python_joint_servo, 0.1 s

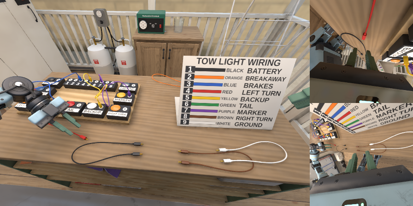R joints 129 81 -86 108 -54 84 -149, 424 -342 1120, 10 58 -81, 3 -82 -58, 26. L joints 94 76 -82 99 -51 80 -96, 399 342 931, -23 -66 -71, 94 -34 1, 26. Torso joints 436. Base. Head 5 47. Camera 177 7 1347, 68 6 -73, 8 -100 0
right.servo_j([2.248, 1.415, -1.508, 1.893, -0.944, 1.461, -2.595])
right.gripper.move(0.026)
left.servo_j([1.635, 1.333, -1.437, 1.725, -0.891, 1.395, -1.673])
left.gripper.move(0.026)
torso.move(0.436)
base.move(0.000, 0.000, 0.000)
head.move(0.083, 0.822)

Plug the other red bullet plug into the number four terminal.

right.servo_j([2.247, 1.416, -1.509, 1.893, -0.944, 1.460, -2.596])
left.servo_j([1.585, 1.315, -1.454, 1.701, -0.896, 1.350, -1.716])
